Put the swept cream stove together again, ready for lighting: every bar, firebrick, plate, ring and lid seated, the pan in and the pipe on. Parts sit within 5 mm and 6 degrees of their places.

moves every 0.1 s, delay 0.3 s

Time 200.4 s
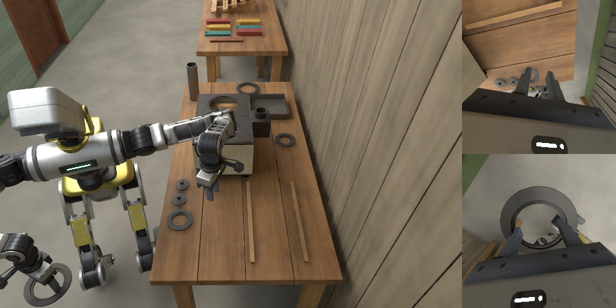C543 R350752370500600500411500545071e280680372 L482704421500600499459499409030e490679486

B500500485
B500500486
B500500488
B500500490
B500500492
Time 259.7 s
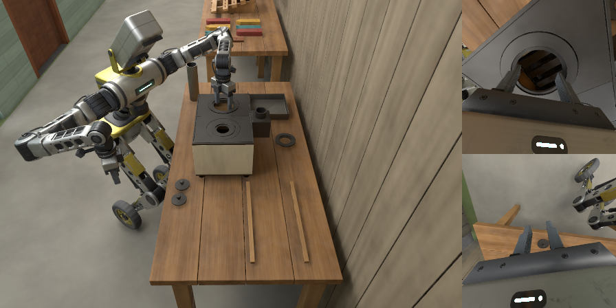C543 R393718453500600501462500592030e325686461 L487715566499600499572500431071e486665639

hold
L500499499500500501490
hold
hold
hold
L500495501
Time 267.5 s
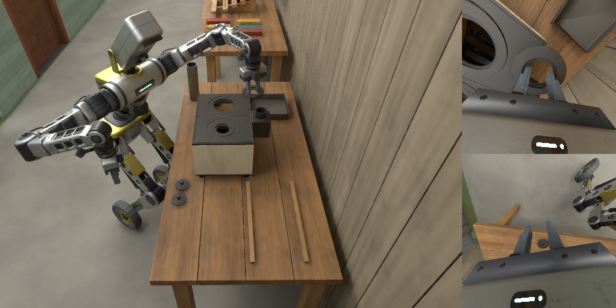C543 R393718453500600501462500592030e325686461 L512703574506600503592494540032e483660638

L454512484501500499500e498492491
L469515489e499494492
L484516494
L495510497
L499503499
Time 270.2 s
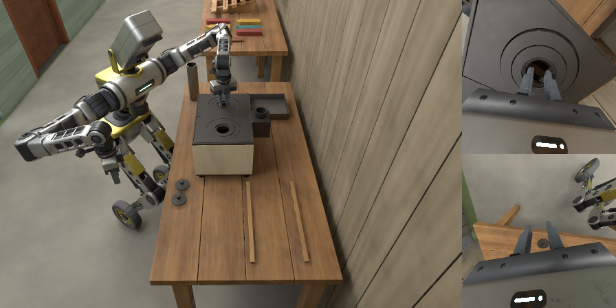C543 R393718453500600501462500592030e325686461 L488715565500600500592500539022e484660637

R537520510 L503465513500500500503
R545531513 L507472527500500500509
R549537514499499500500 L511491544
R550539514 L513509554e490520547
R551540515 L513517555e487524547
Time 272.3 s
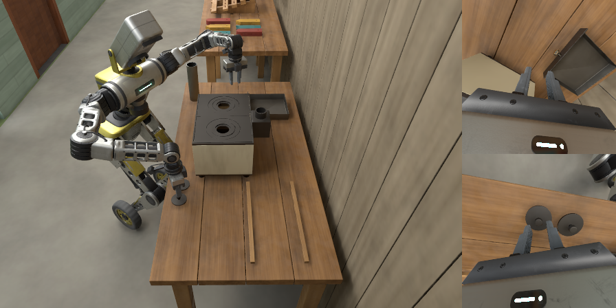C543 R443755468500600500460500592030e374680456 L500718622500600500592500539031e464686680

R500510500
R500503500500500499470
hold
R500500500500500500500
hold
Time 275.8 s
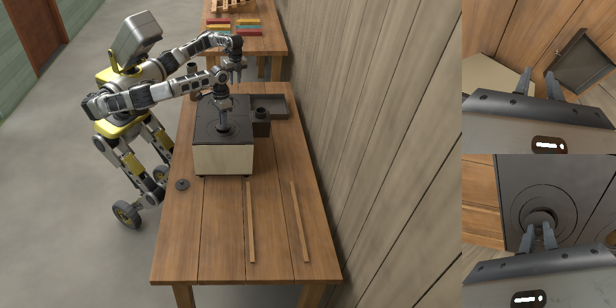C543 R488709521505599488460513591017e419660499 L500718621500600500592500539031e464686680

R499501502503500501500
R499502503506500502500
R499503502508500503500
R500503501508500503500
R501503500505500502500
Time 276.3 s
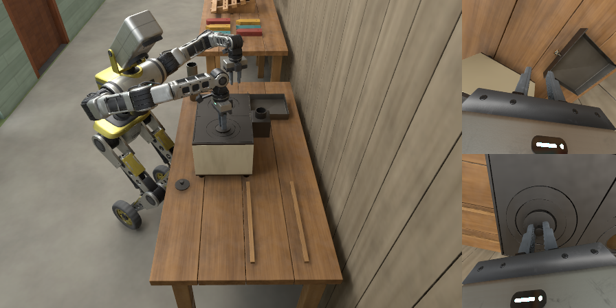C543 R488712521503600493460507591017e419661498 L500718621500600500592500539031e464686680

R501503499502500501500
hold
hold
R500500500
hold
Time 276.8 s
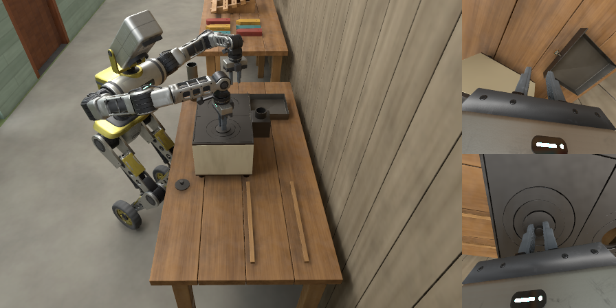C543 R488712521501600500460501592017e420663497 L500718621500600500592500539031e464686680

hold
hold
R500500500500500500511
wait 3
R500497500 L499497498
R501488499 L497489493
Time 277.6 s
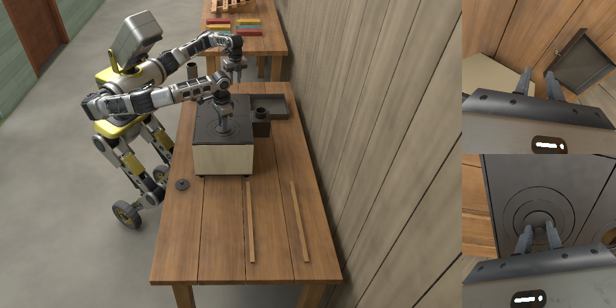C543 R488712521501600500460501592028e420663497 L500718621500600500592500539031e464686680

R498476497 L494483484
R491464493500501500500 L487482469
R480463485500503500503 L481485455
R465478475500505500500 L477490447
R454496467500506501500 L475494444500500500500e519467464
R450508464500506501500 L474496442
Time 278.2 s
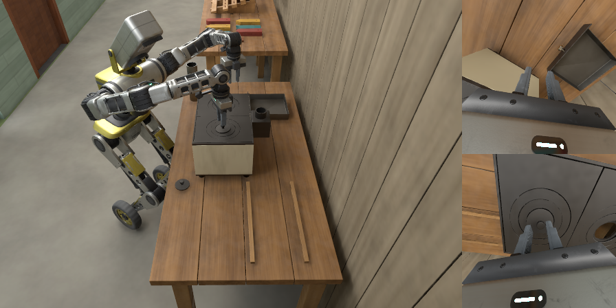C543 R483698518501600499462501592031e416657496 L495710608500600500592500539031e471677672

R449513464500506501500 L475498442
R449515464501506500500 L475500442
R449515464501506500500e447507466 L475500442e510476446
R449515464500506501500 L475500442e506478443
R450514465500506501500 L476500443e502482441
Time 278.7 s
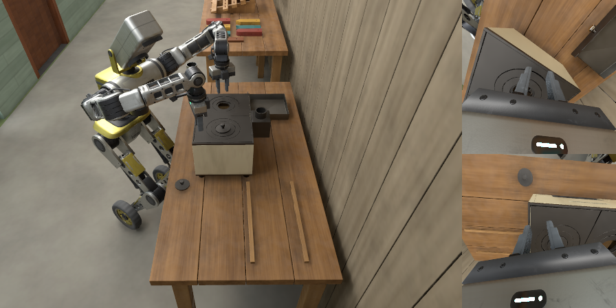C543 R460700501501600499471501596031e391657471 L483709580500600501592500539031e481661648

R450515464500506501500 L475500442499499500500e498486440
R449514464500506501500 L475500442e493490440
R449514464500506501500 L476500442e489493440
R450514465500506501500 L476500442
R450514465500506501500 L475500442
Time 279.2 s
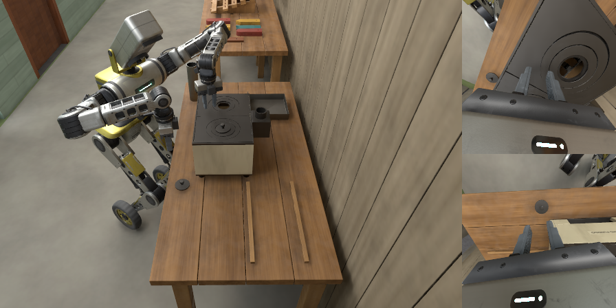C543 R430709479501600500484500599031e361664458 L468709545500600501592500540031e481652616

R451513465500506501500 L476500442
R453513466500506500500 L476500442
R459511471500505500500 L476502443
R468509478500504501500 L476507444
R479506485 L480518449
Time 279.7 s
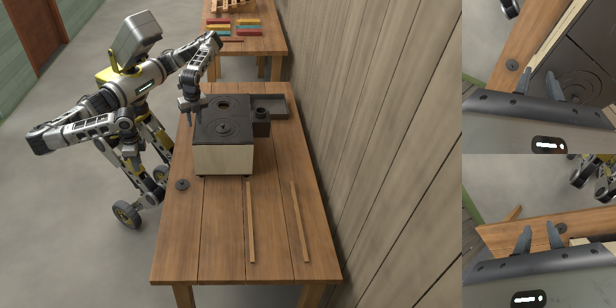C543 R405715461500600500494500600031e333680458 L456709517500600501592500540031e470653584

R490503493 L485537461
L491551474
L497559486
L500560493
L501556498
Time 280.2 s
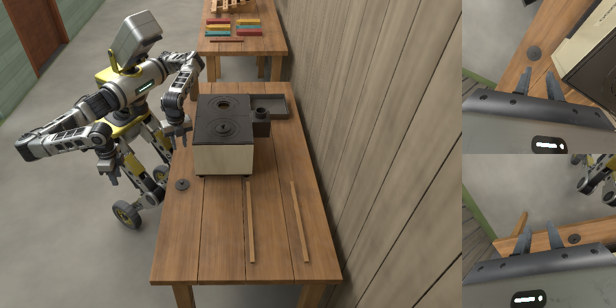C543 R393719453500600500499500600031e325686461 L444723490500600501592500540031e454667561

L501547500
L500535500
L500522500e502517498
L501509500
hold
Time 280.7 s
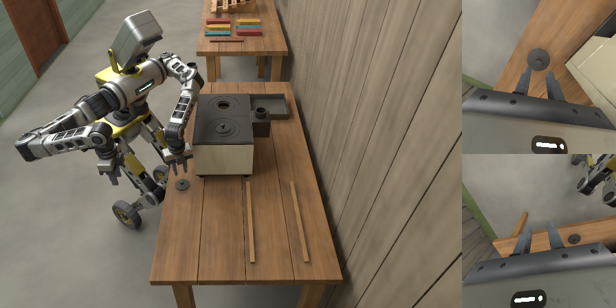C543 R393719453499600500499500600031e325686461 L444751488500600500592500540031e455681558

L500499500
hold
L500504500
L500514500e500513498
L499521500e501521498
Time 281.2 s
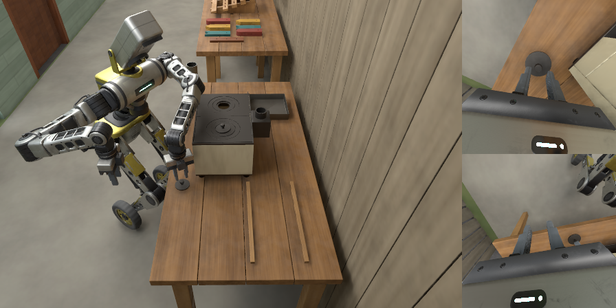C543 R393719453499600500499500600031e325686461 L444753488500600500592500540031e455683558

L498520500501501500500e500522498
R500500500 L499515500e498516500
L500508500500500500500e500508500
L500501499499500500470e501503500
L500501500e501500500
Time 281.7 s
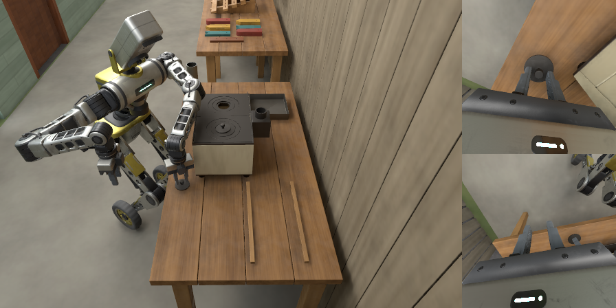C543 R393719453499600500499500600031e325686461 L443761488500600501592500539031e455692557

L500500500
hold
L500495500
L500485500
L500471500
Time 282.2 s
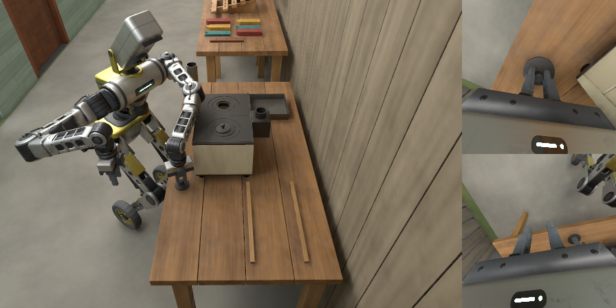C543 R393719453500600500499500600031e325686461 L443763488500600500592500539017e455693557

L500457500
L501446500
L500439500
L500436501
L501436502
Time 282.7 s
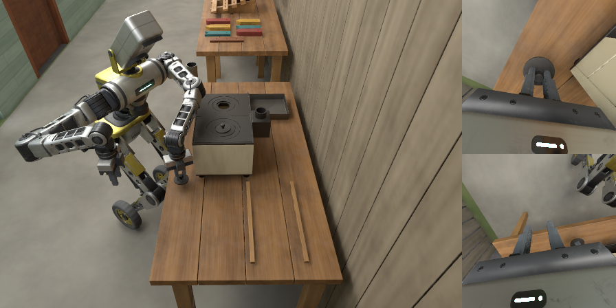C543 R393719453499600500499500600031e325686461 L443745488500600500592500539017e456683558

L504438507
L509442515501500499500
L516452526
L524468540501500498500
L530482551501500498500
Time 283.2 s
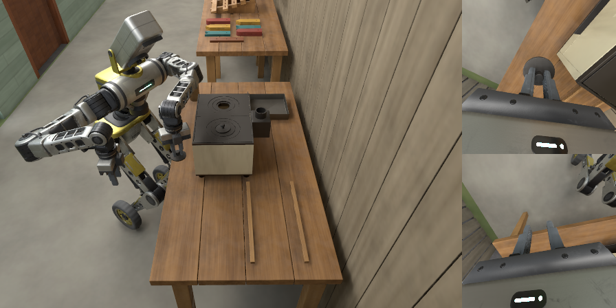C543 R393719453499600500499500600031e325686461 L445711491501600501592499539017e455666562

L532491556502500498500
L533495556502499498500
L533497556502499498500
L533498557501500498500
L533498556501500497500
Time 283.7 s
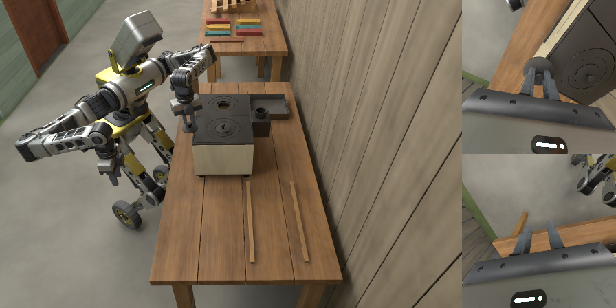C543 R393719453500600500499500600031e325686461 L461700518505600502592495539017e474658586

L533498556502500497500e513496556
L533500556502500498500e508496557
L531504554502500498500e506504555
L529511549501500498500e505512548
L523516538501500498500e504514538
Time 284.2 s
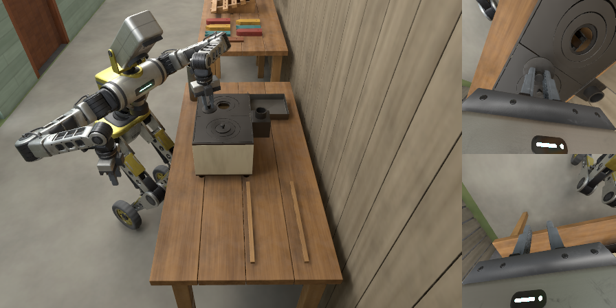C543 R393719453500600500499500600031e325686461 L478699549509599504591490539017e484657617

L513520522
L505517509
L501509502
L500502500
hold
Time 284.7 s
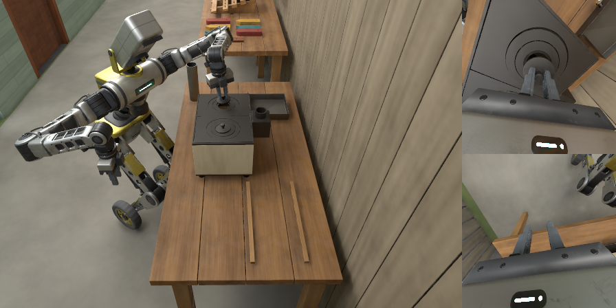C543 R393719453499600500499500600031e325686461 L488707566512599505591487539017e486663634

L500499500
L500501500
L501506499
L501508499
L499505499
L498502499
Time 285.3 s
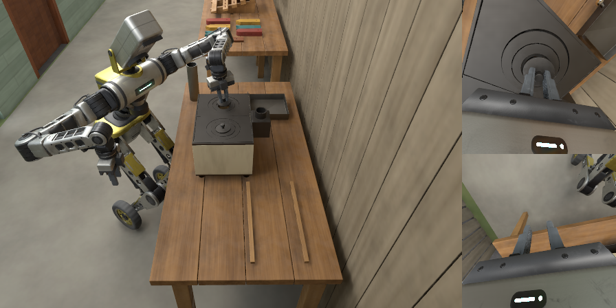C543 R393719453499600500499500600031e325686461 L488710566512599505591487539017e486664634

L497502499499500503500
L497502499497500506500
L499503500496500508500
L500503500497500508500
L501501501
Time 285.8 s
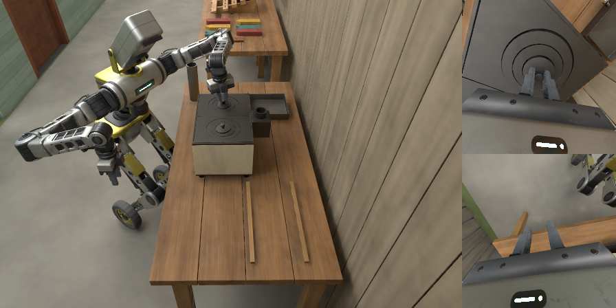C543 R393719453499600500499500600031e325686461 L487712565507600503592492539017e487666635

hold
L500499501
hold
hold
L500500500500500500511
hold
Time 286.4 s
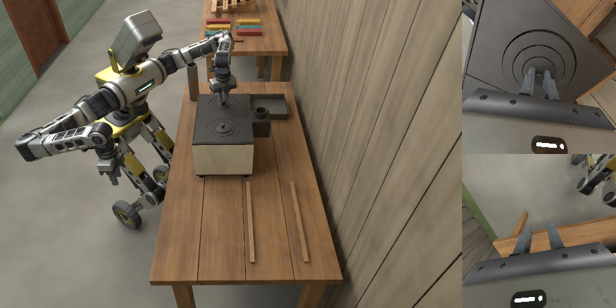C543 R393719453499600500499500600031e325686461 L487712566500600501592499539017e487668637

hold
L500493500
L500483500
L500471500
L500464500
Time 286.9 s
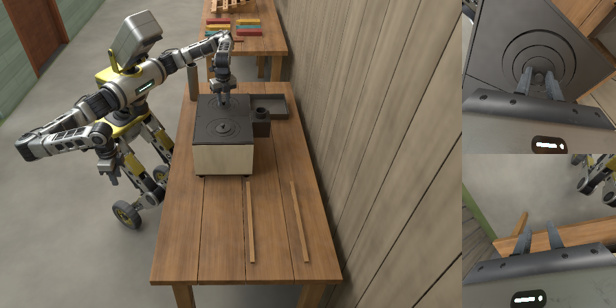C543 R393719453499600500499500600031e325686461 L487710566500600501592499539028e487667636

L499465500
L500472500499500501500e494486498
L500484500e496491499
hold
hold
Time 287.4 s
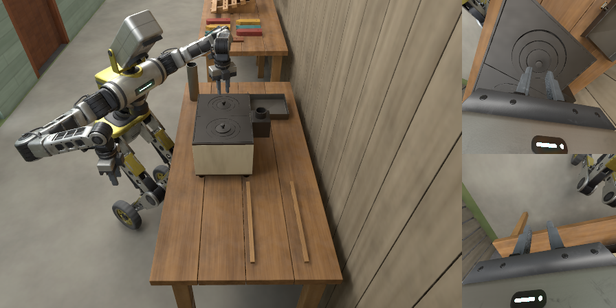C543 R393719453499600500499500600031e325686461 L487694566500600499592500539028e485661635

hold
L500500500
B493500500
B480500499
L499499501 B465500497
B453500497
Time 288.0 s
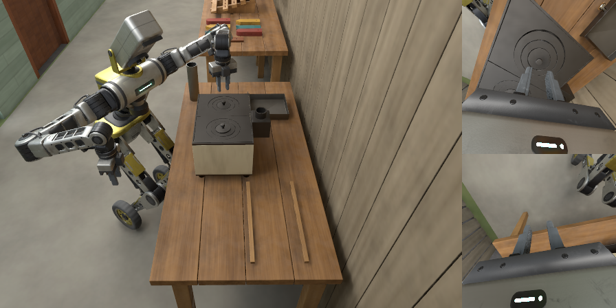C543 R393719453499600500499500600031e324686462 L487693566500600500592501539028e484660635

B446500497
B445500497
B450500496
B460500497
B474500498
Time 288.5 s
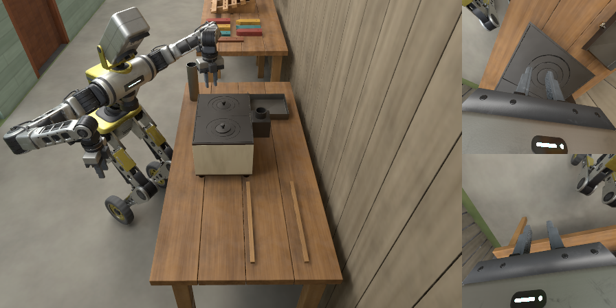C543 R370719467499600500500500600031e302686476 L465693578500600500592501538028e463660647

B490500499
hold
hold
hold
hold
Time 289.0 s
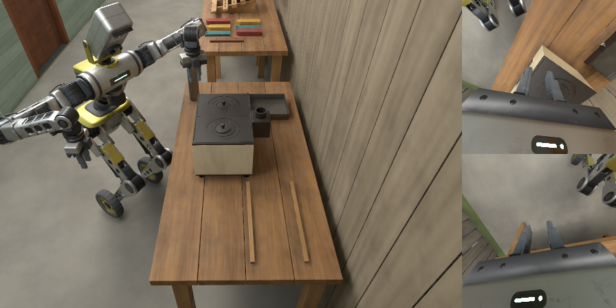C543 R358719473500600500500500600031e291686483 L455693584500600500593500538028e453660653

hold
L506499505500501500500
L514500512500502500500e498500511
L525510520500504500500e497503519
L532522525500505500490e500513524
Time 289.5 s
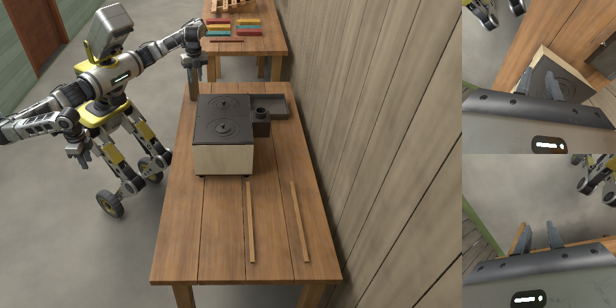C543 R359719473500600500500500600031e291686483 L457693586500600500593501537028e454660654

L537531529500506500500e501521526
L539535532500507500500e501523524
L540536532500507500500e499523524
L540537532500506499500e498519520
L540537531500506499500
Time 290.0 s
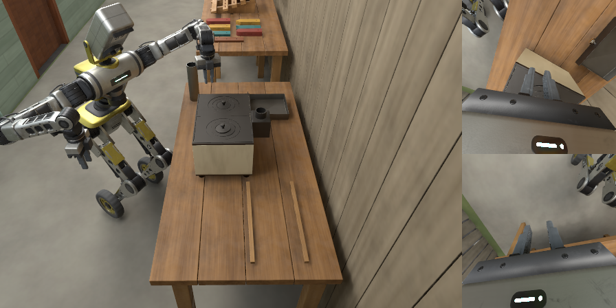C543 R359719473500600500500500600031e291686483 L476707601499600499596501526018e453668666

L539536531500507499500
L539537532500507500500
L539536532500506500500
L540536531501506499500
L539536530501507499500
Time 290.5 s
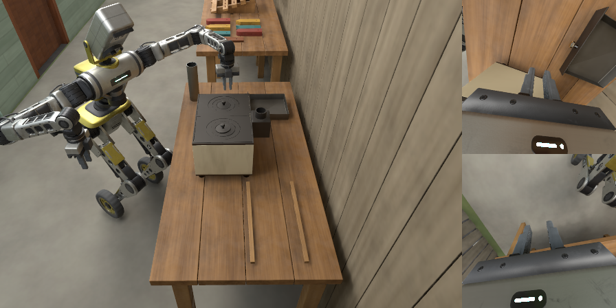C543 R359719473500600500500500600031e291686483 L497728619499600499599501515018e452678674

L536534528500507499500
L532529525500505499500
L524521519500504499500
L517514511
L509507504
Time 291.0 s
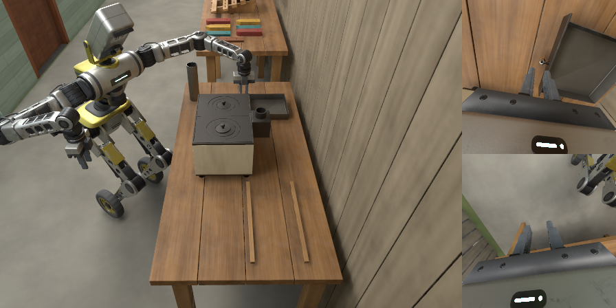C543 R359719473500600500500500600031e291686483 L516746635500600500600500504018e454685672

L502502500500501500500
hold
hold
hold
hold
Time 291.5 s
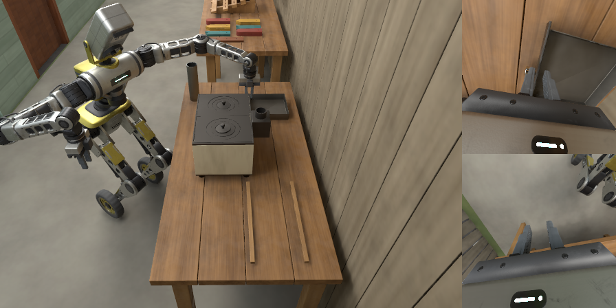C543 R359719473500600500500500600031e291686483 L519748637500600500600500502018e456687669

L500510500
L501520500
L501527500
L501529500
L500525500
L500517500
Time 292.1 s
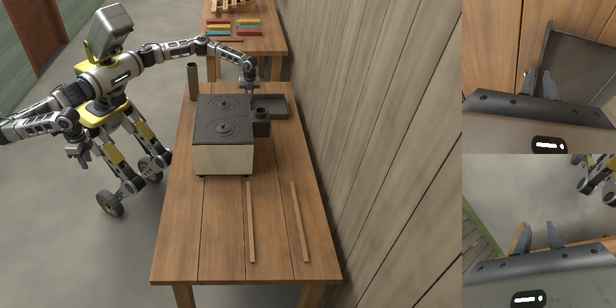C543 R359719473499600500500500600031e291686483 L520757637500600500600500502018e456690668

L500509500
hold
hold
L500499500500500500482
hold
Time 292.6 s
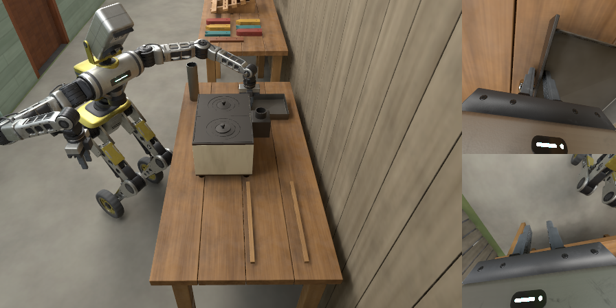C543 R359719473499600500500500600031e291686483 L520764637500600500600500502018e456693667

L500500500
hold
hold
hold
hold
hold
